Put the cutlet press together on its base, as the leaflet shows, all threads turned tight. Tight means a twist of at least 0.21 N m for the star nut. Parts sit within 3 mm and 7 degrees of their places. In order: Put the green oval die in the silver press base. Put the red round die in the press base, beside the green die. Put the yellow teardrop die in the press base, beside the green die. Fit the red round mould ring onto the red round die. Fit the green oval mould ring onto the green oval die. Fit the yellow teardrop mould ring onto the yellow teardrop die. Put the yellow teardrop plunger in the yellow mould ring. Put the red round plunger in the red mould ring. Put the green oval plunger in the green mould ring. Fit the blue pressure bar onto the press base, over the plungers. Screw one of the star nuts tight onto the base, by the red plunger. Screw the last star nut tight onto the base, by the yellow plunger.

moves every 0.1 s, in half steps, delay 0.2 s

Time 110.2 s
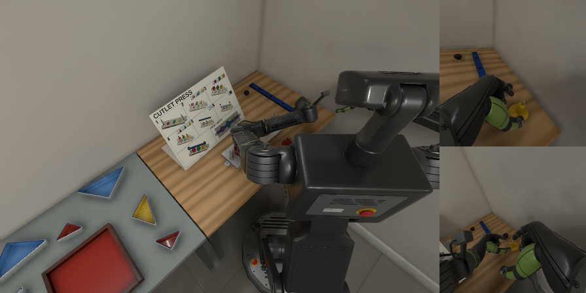C555 R618677430425564518524500597044t515506624i515587625m506543574r490540566l478539560e704650345 L601703453563570534548500412032t515486625i515422626m506456574r490459566l478461560e510681396

L504504501t501499499i501505499l501500499
Lt501495499i501511498m500500498r500500498l501500498
Lt500499500i500503500m500500501r500501500l501500500
Lt500494499i500504499m500500499r500500499l500500499
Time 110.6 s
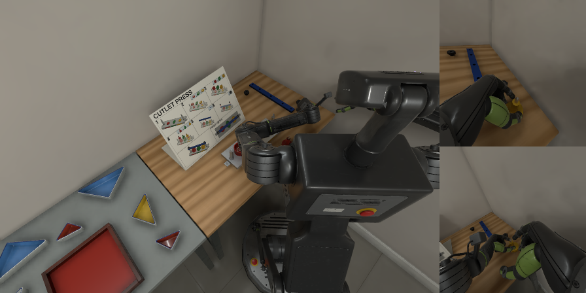C555 R618677430425564518524500597044t515506624i515587625m506543574r490540566l478539560e704650345 L605707456563570534548500412019t515477625i515429626m506457574r490459566l478461560e514683395

Lt499501501i499495501m500500501r500500501l500500501
Lt500501500r500500501
L498498499m500500501
L496498499
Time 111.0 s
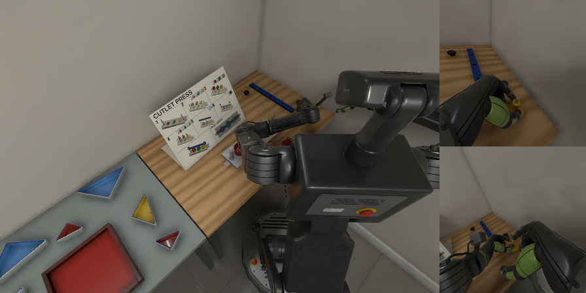C555 R618677430425564518524500597044t515506624i515587625m506543574r490540566l478539560e704650345 L605707456563570535548500412012t515473624i516435625m506457573r490460565l479461559e514683395

hold
hold
hold
Lt500496500i500506500
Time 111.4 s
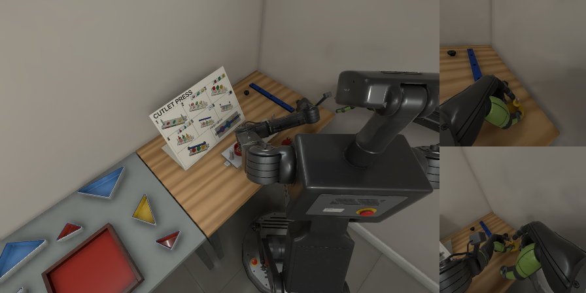C555 R618677430425564518524500597044t515506624i515587625m506543574r490540566l478539560e704650345 L605707456563570535548500412016t515475624i515431625m506457574r490460566l479461560e513683395

hold
Li500506500
Lt500497501i501506500
Lt500497501i501506500
Lt500496500i501506500
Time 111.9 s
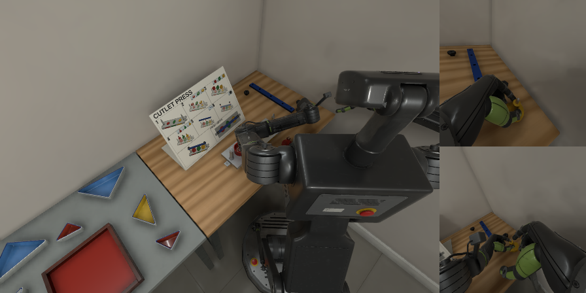C555 R618677430425564518524500597044t515506624i515587625m506543574r490540566l478539560e704650345 L605707456563570535548500412010t515471624i515437626m506457574r490460566l479461560e513683395

Lt500498499i500503499
Lt500493498i501507498m500500499r500500499l500500499
Lt501487496i502512495m500500497r500500497l500500497
Lt501484495i502514494l501500497
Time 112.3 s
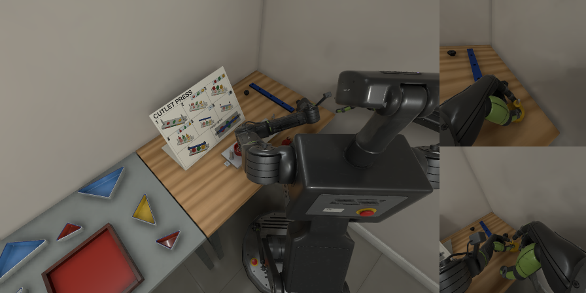C555 R618677430425564518524500597044t515506624i515587625m506543574r490540566l478539560e704650345 L605707456563570535548500412007t515471625i516441626m506457574r490460566l479461560e513683395

Li502514495m500500497r500500497
Lm500500497r500500497l501499498
Lm500500497l500500498
Li503515495m500500497r500500497l500500498
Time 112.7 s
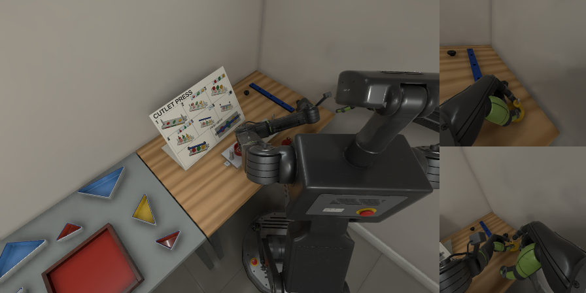C555 R618677430425564518524500597044t515506624i515587625m506543574r490540566l478539560e704650345 L605707456563570535548500412005t515469624i516442625m506456571r490460563l479461557e513683395

Lm500500497r500500497l500500498
L498482499e498488509
L498456499500502500500t502485496m500500497r500499497l500499498e498478515
L493428496500506500500e489470520
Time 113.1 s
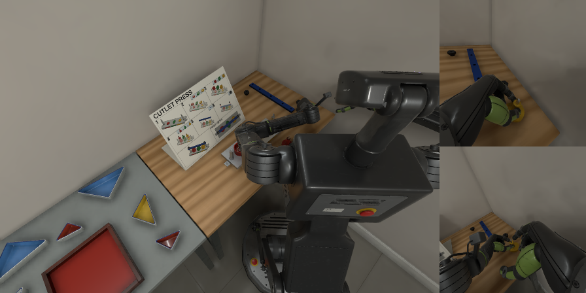C555 R618677430425564518524500597044t515506624i515587625m506543574r490540566l478539560e704650345 L605707456563570535548500412005t515469624i517442626m507456568r490460560l479460554e513683395

L483406492500510500500m500500497l500499498e475462523
L465402487500518500500e453456519
L447408481500526500500m500499498r500499499l500499499e428456509
L433422475499530498500e406458499
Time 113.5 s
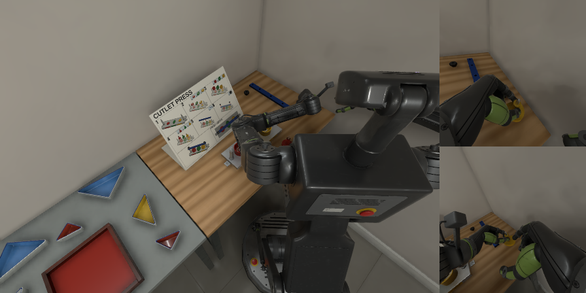C555 R618677430425564518524500597044t515506624i515587625m506543574r490540566l478539560e704650345 L603691455565570531543500410005t515469624i517441626m507456564r490459557l478459552e510676399

L419438468499534498500e392460484
L409452463500536500500t503486495r499498499e383462466
L404464460500538500500e381462450
L402476460500538500500e384460438
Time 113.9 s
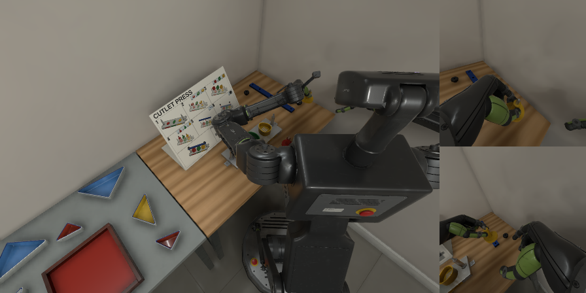C555 R618677430425564518524501597044t515506624i515587625m506543574r490540566l478539560e704650345 L590677450570570517524500403005t515468624i517441626m507455563r490458556l478458551e491667399

L402488460500538500500e391458428
L402496458500538500500
L402504458500538500500
L405516462499538498500
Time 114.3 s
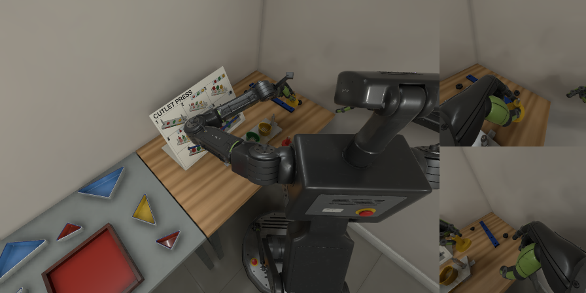C555 R618677430425564518524500597044t515506624i515587625m506543574r490540566l478539560e704650345 L567672439571570495493500400006t515469624i517442626m507455563r490457556l478458551e466659386

L408530465499536498500
L419548470500536500500t503486496
L435566474500534500500
L457570481500526500500
